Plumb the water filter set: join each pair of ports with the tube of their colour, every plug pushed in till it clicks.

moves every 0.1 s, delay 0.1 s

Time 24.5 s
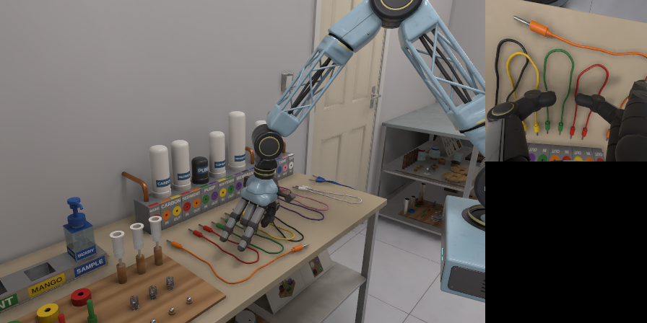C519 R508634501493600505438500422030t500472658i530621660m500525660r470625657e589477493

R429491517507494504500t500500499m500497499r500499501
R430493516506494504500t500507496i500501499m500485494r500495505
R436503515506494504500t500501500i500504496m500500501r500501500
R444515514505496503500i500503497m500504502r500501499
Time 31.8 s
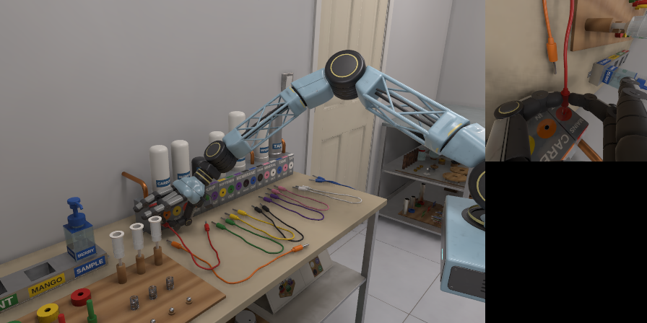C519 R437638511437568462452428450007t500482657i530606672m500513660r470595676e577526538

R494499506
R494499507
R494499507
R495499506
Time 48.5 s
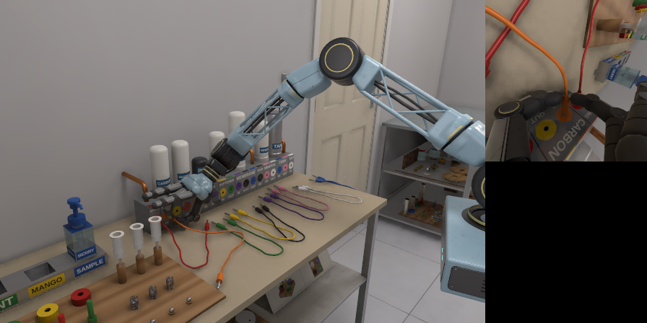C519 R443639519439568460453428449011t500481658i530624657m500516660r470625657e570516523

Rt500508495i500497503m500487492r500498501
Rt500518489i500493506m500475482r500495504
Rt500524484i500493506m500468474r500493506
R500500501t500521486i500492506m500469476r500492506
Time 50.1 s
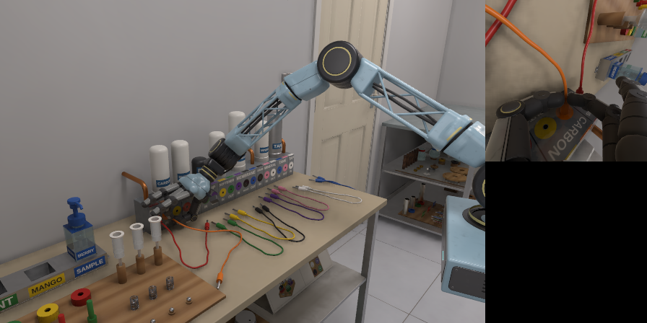C519 R441639521439568460453428449002t500485656i530597675m500511659r470599675e569518523

Rr500497501
hold
R495499506
R498499503
R500498500t500522486i500501499m500466473
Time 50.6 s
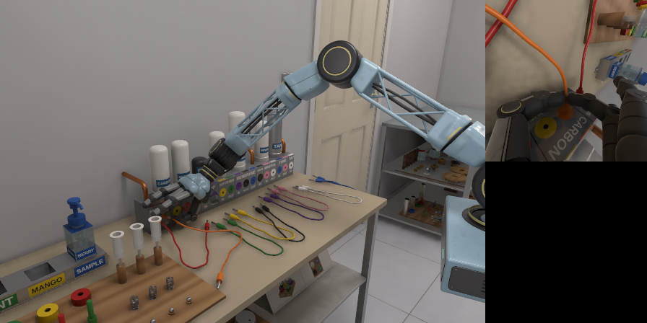C519 R441639521439568460453428449002t500486656i530594677m500511659r470595676e569518523

Rt500513491i500508496m500476482r500508496
Rt500496498i500519490m500499495r500520489
Rt500483501i500522487m500517500r500522487
Rt500482502i500520485m500521501r500516489
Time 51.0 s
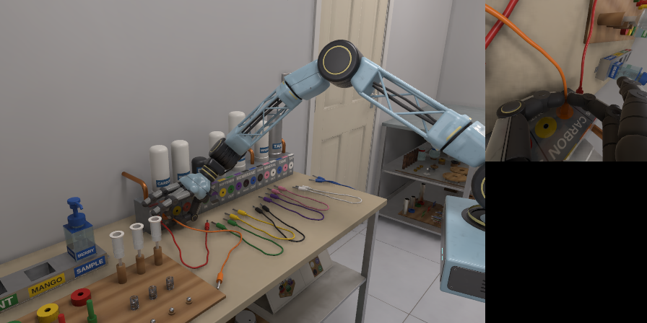C519 R442639520439568460453428449003t500484657i530603672m500511659r470604672e569517523

Rt500483502i500511491m500519502r500512490
R501499500t500492501i500508493m500508501r500508493
R503489499t500498500m500501500e502489493
R507476498501500499500e506478488
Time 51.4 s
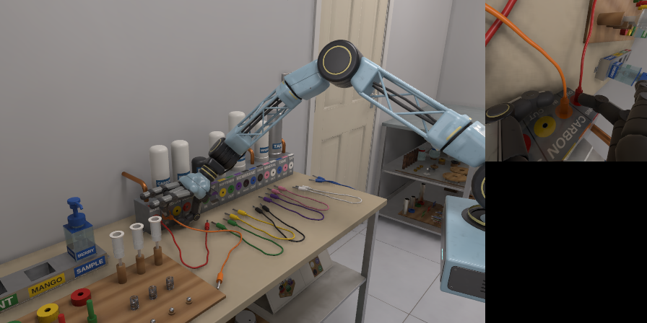C519 R441638521439568460453428449041t500467658i530622659m500531660r470623659e569517523

R513459495503500497500e512463479
R520453494505499495500e514455469
R524468493510496490500e506460460
R525491492516493485500e497471458
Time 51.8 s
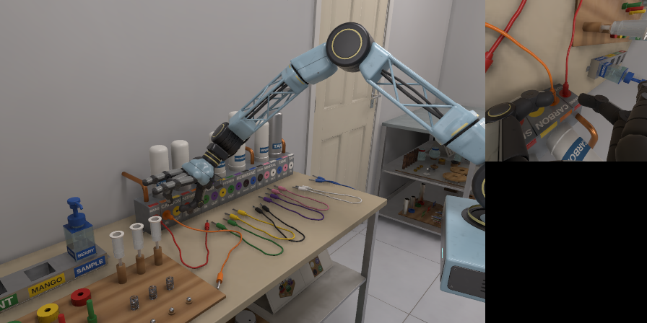C519 R447624519441572463451432446040t500467658i530625657m500530660r470624657e574503515

R526505494519489483500e493483464
R529510504519477485500e490497479
R531514515517466486500
R531513522514459488500
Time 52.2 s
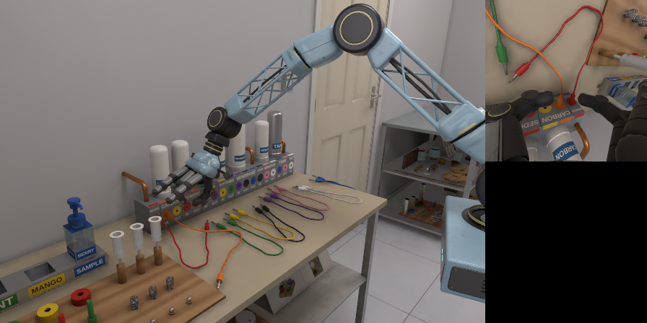C519 R459623518463589474452458423040t500467658i530625657m500530660r470624657e572495502

R531507524512456491500
R532502525512455493500
R532503525513455494500
R532504522514456496500e504494498
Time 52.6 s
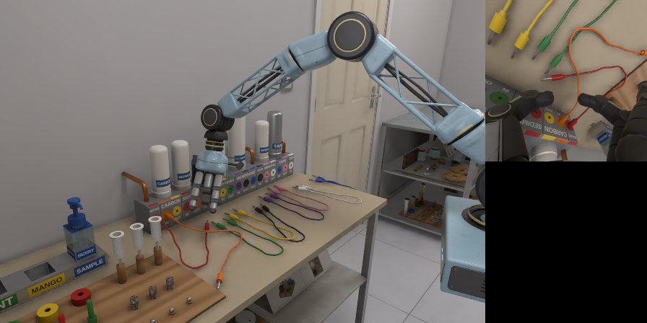C519 R472627527490597478505478402040t500467658i530625657m500530660r470624657e570499505

R533507522513458499500e508490498
R532516521511464500500
R528524519509471501500
R519525516506481501500
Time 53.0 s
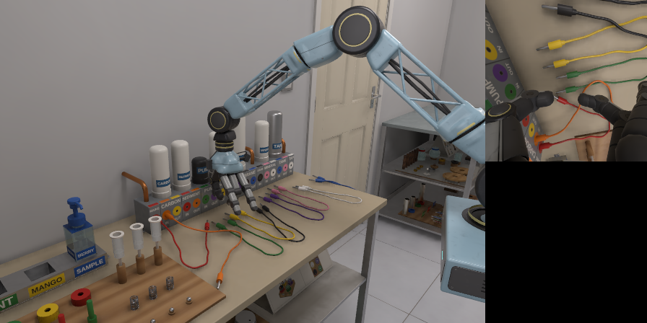C519 R486631537500600494559495420040t500467658i530625657m500530660r470624657e574496505

R512520512503489500500
R505512507502495500500
hold
hold
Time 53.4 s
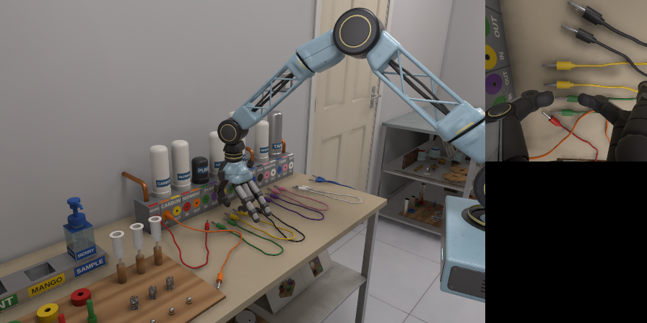C519 R492639542500600500574500433040t500467658i530625657m500530660r470624657e575497508

hold
R500502500
R499507502500498500500
R499513504500496500500e498510511
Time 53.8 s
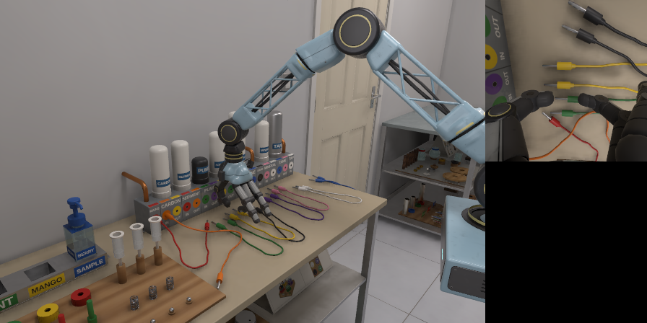C519 R492639542500600500574500433040t500467658i530625657m500530660r470624657e575497508

R499516504e499512516
R500514503500499500500t500503500m500499500
R500510501t500507500m500495500
R500508500t500506500
